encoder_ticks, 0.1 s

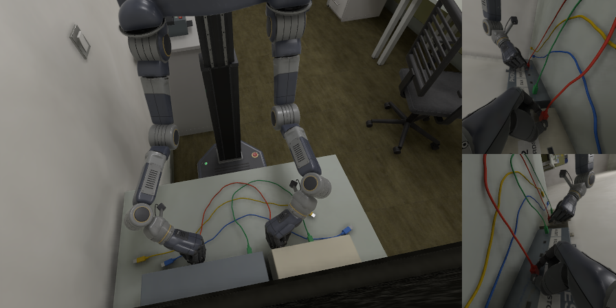R joints 15 35 -3 56 53 -70 -124, 639 -190 58, 64 5 -77, 0 100 7, 1, tips 18 37 123, 17 60 126, 7 45 63, -10 43 56, -22 42 51. L joints -3 33 2 59 46 -61 -115, 640 72 58, 64 -6 -76, 2 100 -6, 1, tips 19 -36 124, 17 -59 126, 7 -45 63, -10 -43 56, -22 -41 51. Torso joints 626. Base. Camera 739 -53 812, -53 4 -84, 17 98 -6
2214,2446,2019,2687,2653,1255,632,1,18,37,123,17,60,126,7,45,63,-10,43,56,-22,42,51,2017,2426,2073,2719,2569,1353,738,1,19,-36,124,17,-59,126,7,-45,63,-10,-43,56,-22,-41,51,626,0,0,2048

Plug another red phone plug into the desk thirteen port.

2212,2433,2020,2708,2650,1267,637,0,19,62,113,21,32,113,7,45,63,-10,43,56,-21,41,51,2014,2414,2074,2739,2565,1367,744,0,19,-60,113,21,-31,112,7,-45,63,-10,-43,56,-22,-41,51,626,0,0,2048
